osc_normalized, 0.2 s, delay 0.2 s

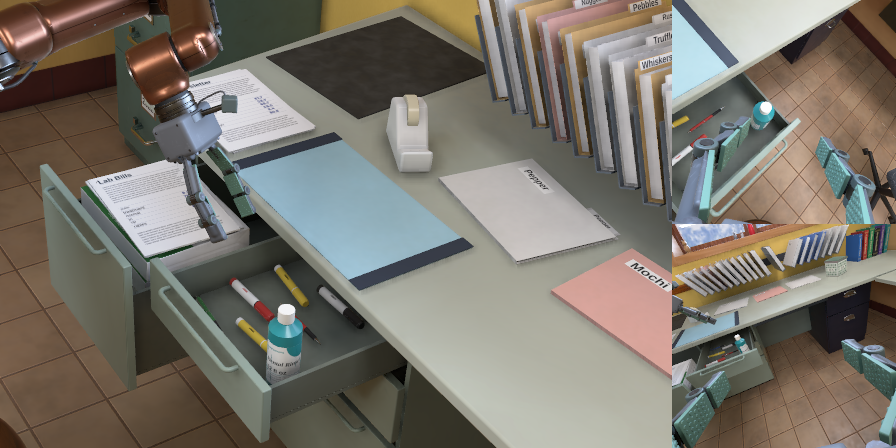R 642 -91 1023, 24 90 -35, 97 -26 1, 138. L 437 483 913, 53 19 -82, 50 -85 13, 90. Camera 1644 -311 1942, -62 52 -58, 60 80 7

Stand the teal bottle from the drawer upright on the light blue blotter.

[0.000, 0.000, 0.000, 0.000, 0.000, 0.000, -1.00, 0.065, 0.073, -0.257, 0.022, 0.076, 0.072, -0.25]
